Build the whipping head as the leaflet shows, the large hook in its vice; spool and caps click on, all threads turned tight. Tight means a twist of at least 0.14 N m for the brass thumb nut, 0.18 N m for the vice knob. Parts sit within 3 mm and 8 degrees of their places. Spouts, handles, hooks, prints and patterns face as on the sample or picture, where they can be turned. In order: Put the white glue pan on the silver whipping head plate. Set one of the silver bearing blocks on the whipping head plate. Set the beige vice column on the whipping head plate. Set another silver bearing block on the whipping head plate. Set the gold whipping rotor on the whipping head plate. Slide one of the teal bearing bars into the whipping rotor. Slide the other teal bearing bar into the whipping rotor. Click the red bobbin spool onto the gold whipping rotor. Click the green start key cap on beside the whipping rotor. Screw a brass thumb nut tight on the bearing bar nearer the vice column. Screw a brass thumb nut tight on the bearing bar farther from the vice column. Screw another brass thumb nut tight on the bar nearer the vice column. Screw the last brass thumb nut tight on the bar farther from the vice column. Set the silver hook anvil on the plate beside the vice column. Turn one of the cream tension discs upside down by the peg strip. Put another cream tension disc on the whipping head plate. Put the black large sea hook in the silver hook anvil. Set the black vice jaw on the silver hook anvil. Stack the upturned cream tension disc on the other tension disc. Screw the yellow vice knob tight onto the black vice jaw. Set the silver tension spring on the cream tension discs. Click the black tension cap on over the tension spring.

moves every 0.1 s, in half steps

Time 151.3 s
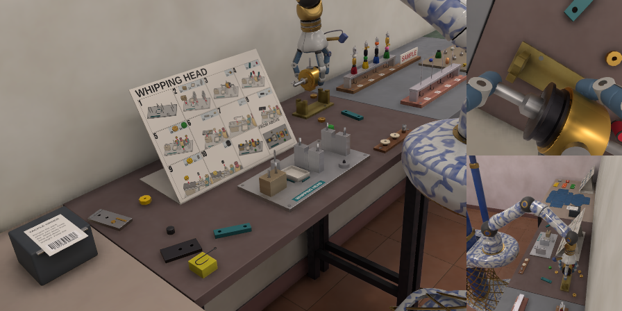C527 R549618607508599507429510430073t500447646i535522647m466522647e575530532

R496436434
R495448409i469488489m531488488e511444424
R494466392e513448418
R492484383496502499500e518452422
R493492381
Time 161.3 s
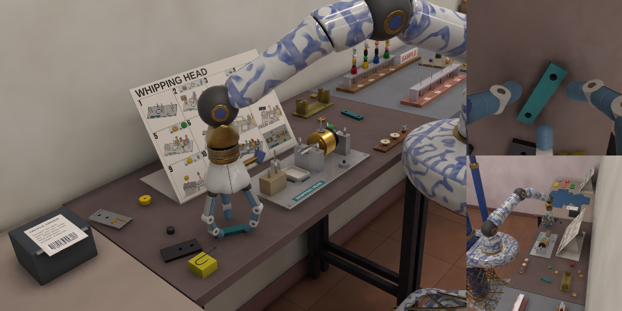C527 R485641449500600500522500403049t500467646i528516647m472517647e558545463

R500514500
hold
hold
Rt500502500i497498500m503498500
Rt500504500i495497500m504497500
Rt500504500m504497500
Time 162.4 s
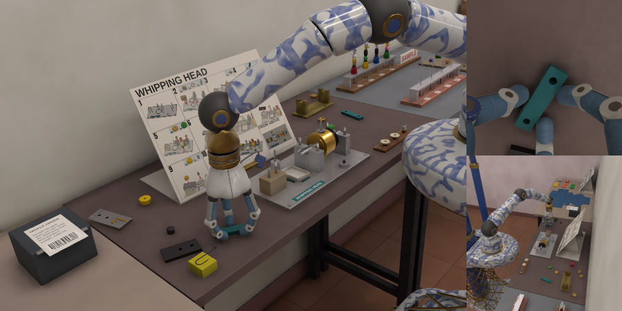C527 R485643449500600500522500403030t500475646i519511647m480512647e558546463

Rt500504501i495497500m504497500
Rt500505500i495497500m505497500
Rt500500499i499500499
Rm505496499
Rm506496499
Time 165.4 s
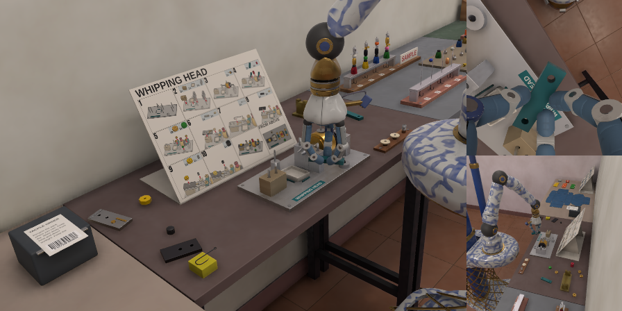C527 R540624485499600499466499406017t500476647i512507645m490507646e598503478

R586478569501528498500
R578478577501528498500t500505498i498498498m504497497
R557478589501528496500
R533480601503528497500
R500486602502526499500
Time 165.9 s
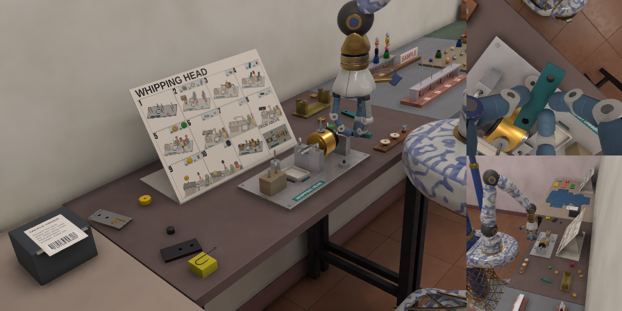C527 R557618506500600499444499417016t500476647i511507644m491507645e612498490

R477490595502524499500e455512497
R468496582501522498500
R470500568502518499500
R477504550502512501500
R485508531502508501500t500506498i499498500m502496499
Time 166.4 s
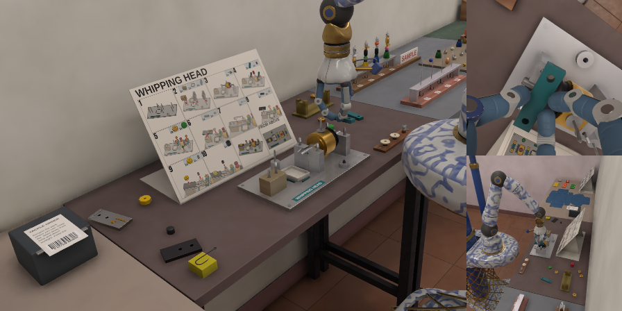C527 R550617525500600499430500428016t500476647i511507644m491507645e600501490

R493506517
hold
hold
hold
R500500500500502500500
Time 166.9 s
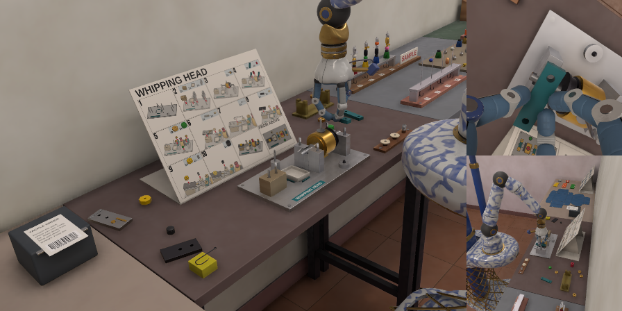C527 R550618527500600500429500430016t500476647i511507645m491508646e598502490

R499504498
R499508498501502498500
R499510498501502496500i498498499m502495498
R498510499
R498510499501502498500
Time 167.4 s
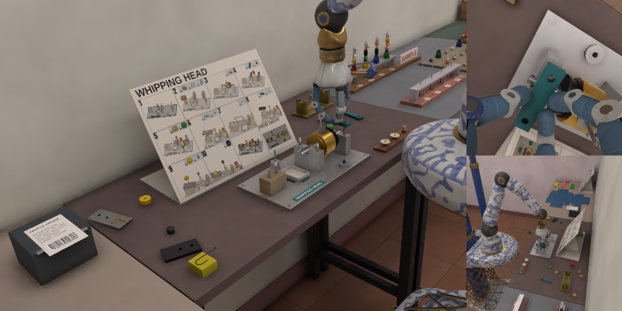C527 R549621527502600500428502431016t500476647i511507645m491507646e596503490

R500512500501502498500
R500512500501502496500
R500510500
R500510500501502498500
R500512500501502498500
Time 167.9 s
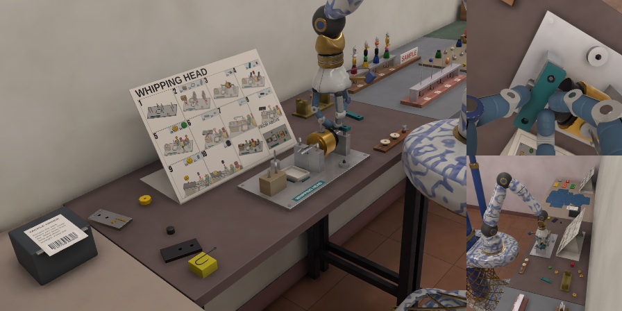C527 R549624527504600501427504432016t500476647i511507645m491507646e593505489

R500512500
R500510500
R500510500
R500510500
hold
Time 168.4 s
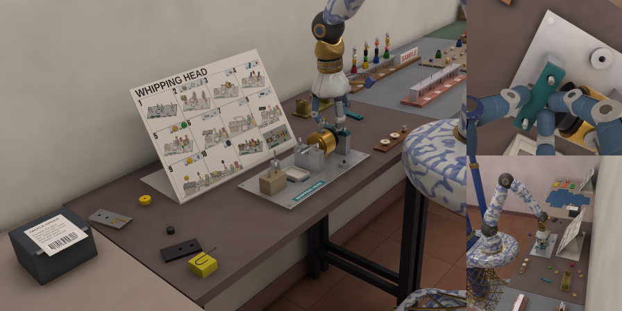C527 R549627527505600501427504432016t500476647i511507645m491507645e590506489

R501502498
hold
hold
Rt500504498i500499499m501496498
Rt500501500m500499500
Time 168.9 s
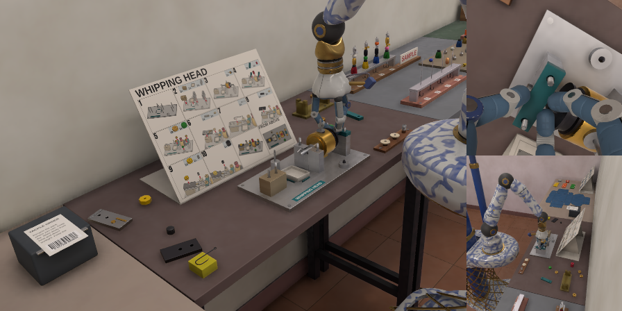C527 R549627527505600501427504432016t500476647i510507644m490507645e590506489

Rt500499500i501500500m499500500
Rt500499500i501501500m499501500
Rt500499499i502501500m498501500
Rt500498499i503502500m497501500
Rt500495500i508505502m492504501
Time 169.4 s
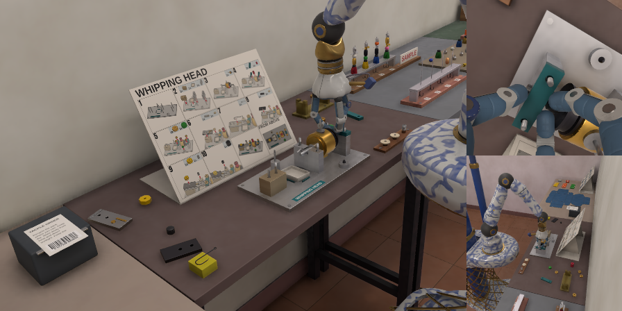C527 R549627527505600501427504432021t500473646i512507644m488508645e590506489

Rt500495500i513507502m486507501
R499500502t500498500i514508502m485508501
Rt500501500i512508502m487507501
Rt500503500i509506501m491505500
Ri506505501m494503500
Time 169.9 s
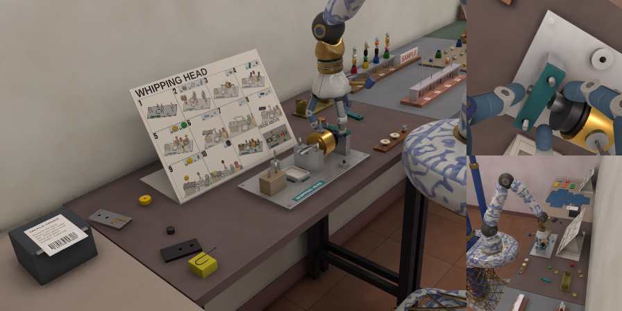C527 R549627527505600501427504432047t500471646i528514646m471517646e590506489

Ri503504501m502499500
Ri500503501m505497500
Ri498502501m506497500
Ri497502500
Ri496501500m503499500
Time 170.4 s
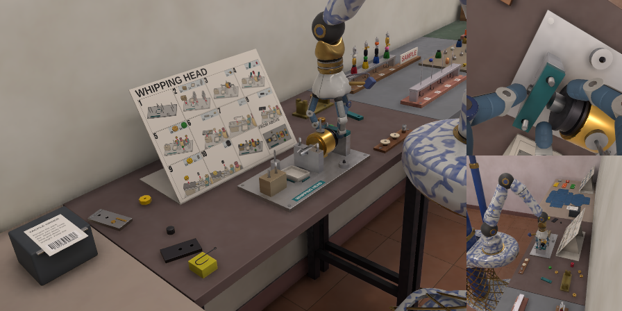C527 R549627527505600501427504432044t500472646i530516647m475514646e590506489

R500492500500502500500t500495500i500504500m497502501
R501474502500506500500m496503501
R506456516502514501500m496503500e526488495
R517448542502526501500i500500499e529486502
R528454568502538501500i499498499e520490516
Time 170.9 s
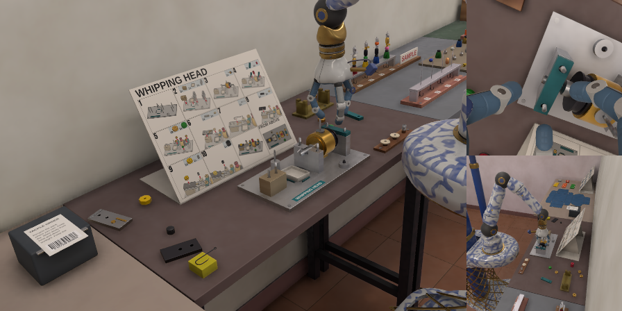C527 R551618533504600501418504443051t500467647i529519647m471517647e595504489

R536470592501544502500i499497500e503498526
R541484603501546502500e485508531
R542494606501548502500i500499500
R542498608502548501500
R542500608502546501500
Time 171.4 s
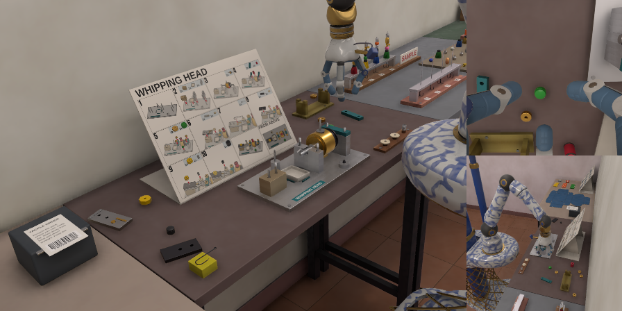C527 R562614560503600500402503482050t500467647i529517647m471517647e591505498

R542504608502546501500
R542508606501546502500e460534559
R540524601501548502500e458542565
R536546592501546502500e459550571
R529566573501544502500
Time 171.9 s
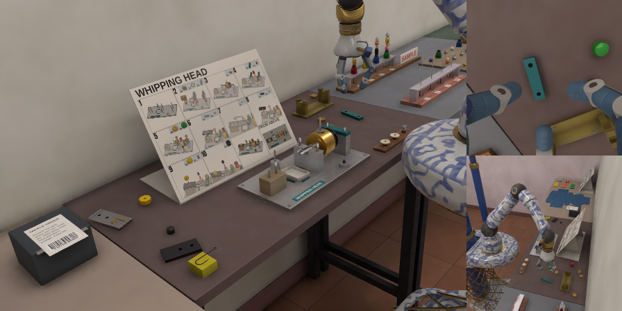C527 R572621586501600499403501524050t500467647i529517647m471517647e581516515

R519578549501542502500
R509576526502534501500
R503560511502524501500
R499538502502516501500
R501518498
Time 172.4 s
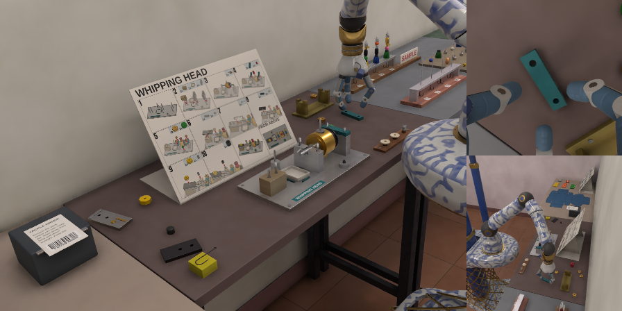C527 R574637591501600500411501547050t500467647i529517647m471517647e575526525

hold
hold
R500498500
R500504500
R502518501
R502528499
